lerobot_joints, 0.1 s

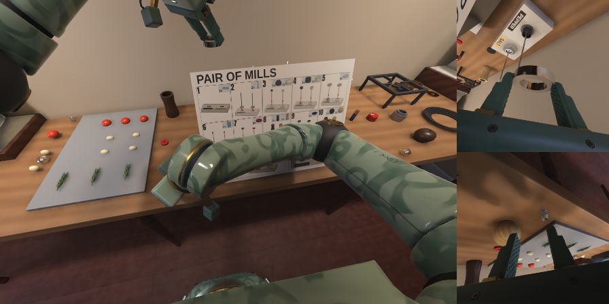R joints 78 10 -81 125 76 -105 90, 381 98 73, 39 45 -80, -76 64 0, 37. L joints 110 6 -67 58 115 -94 27, 639 -45 307, 35 -49 -80, 81 58 0, 52. Torso joints 282. Base. Head -9 51. Camera 165 -12 432, 62 -10 -77, -16 -99 0
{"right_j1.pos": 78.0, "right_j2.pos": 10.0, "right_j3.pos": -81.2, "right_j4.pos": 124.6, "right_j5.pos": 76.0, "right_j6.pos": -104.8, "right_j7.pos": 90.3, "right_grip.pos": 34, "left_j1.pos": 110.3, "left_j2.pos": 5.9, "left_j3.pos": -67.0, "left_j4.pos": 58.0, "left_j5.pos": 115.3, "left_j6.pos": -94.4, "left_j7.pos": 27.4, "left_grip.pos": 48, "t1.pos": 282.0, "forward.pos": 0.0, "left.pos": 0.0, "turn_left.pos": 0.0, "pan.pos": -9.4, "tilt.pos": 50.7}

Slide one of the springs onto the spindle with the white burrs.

{"right_j1.pos": 75.6, "right_j2.pos": 5.8, "right_j3.pos": -84.1, "right_j4.pos": 120.7, "right_j5.pos": 71.3, "right_j6.pos": -104.5, "right_j7.pos": 91.8, "right_grip.pos": 34, "left_j1.pos": 110.3, "left_j2.pos": 5.9, "left_j3.pos": -67.0, "left_j4.pos": 58.0, "left_j5.pos": 115.2, "left_j6.pos": -94.3, "left_j7.pos": 27.4, "left_grip.pos": 39, "t1.pos": 282.1, "forward.pos": -0.2, "left.pos": 0.3, "turn_left.pos": 0.0, "pan.pos": -9.3, "tilt.pos": 50.7}
